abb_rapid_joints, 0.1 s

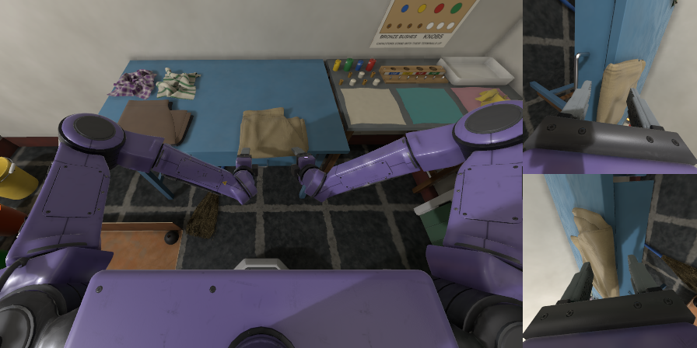R joints 106 31 33 120 -162 -68 59, 535 -134 833, 83 17 -52, -51 -11 -85, 59. L joints 93 20 51 112 -138 -90 61, 531 56 833, 85 0 -52, 52 0 85, 60. Torso joints 736. Base. Head 0 60. Camera 117 -1 1435, 50 0 -87, 0 -100 0
T_ROB_R: MoveAbsJ [106.0,31.4,33.0,119.6,-162.1,-67.8,59.2], vmax, fine, tool0;
T_ROB_R: g_MoveTo 58.9;
T_ROB_L: MoveAbsJ [93.0,19.9,50.6,111.9,-137.6,-90.4,61.1], vmax, fine, tool0;
T_ROB_L: g_MoveTo 60.4;
Set_torso [735.9];
Set_base [0.0,0.0,0.0];
Set_head [0.0,60.0];

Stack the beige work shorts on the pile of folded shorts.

T_ROB_R: MoveAbsJ [108.1,22.7,25.6,119.1,-163.4,-72.1,72.6], vmax, fine, tool0;
T_ROB_L: MoveAbsJ [90.4,18.8,49.6,111.3,-139.7,-93.0,64.1], vmax, fine, tool0;
Set_torso [736.9];
Set_base [0.2,0.0,0.0];
